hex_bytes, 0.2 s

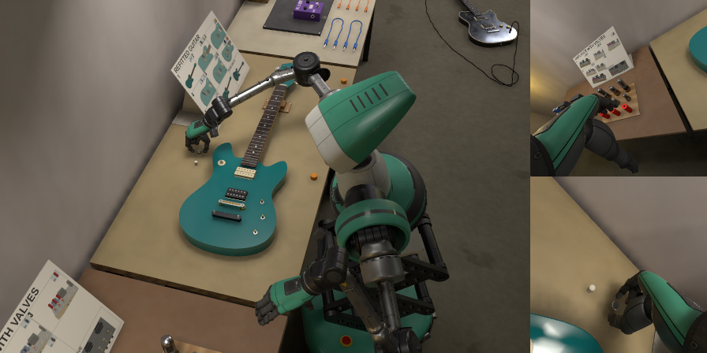R -286 1382 1412, 1 100 2, -100 0 6, 17, tips 15 25 124, 15 69 125, 6 44 74, -10 40 66, -22 39 60. L 16 1142 625, 0 100 0, 100 0 6, 96, tips 15 12 123, 21 -106 124, 4 -106 125, -13 -107 122, -28 -104 102. Base. Camera 1400, -2 74 68, 100 3 0

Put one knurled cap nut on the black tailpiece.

7FF7F6843800800800D21800800800800800800800800800800800800800800800800800800800800800000800800800800800800800800800800800800800800800800800800
